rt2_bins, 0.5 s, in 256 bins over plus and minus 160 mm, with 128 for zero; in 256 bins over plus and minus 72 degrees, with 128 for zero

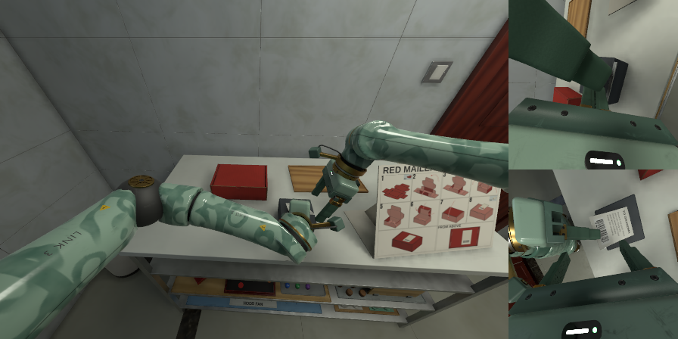R 489 -172 994, -1 31 -95, 98 -16 -6, 92. L 495 -142 939, 72 -36 -59, -62 4 -78, 0. Base. Head 1 38. Camera 161 2 1365, 79 2 -61, 2 -100 0

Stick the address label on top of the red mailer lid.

0 128 128 128 128 128 128 42 142 165 177 142 140 134 255 128 128 128 128 128
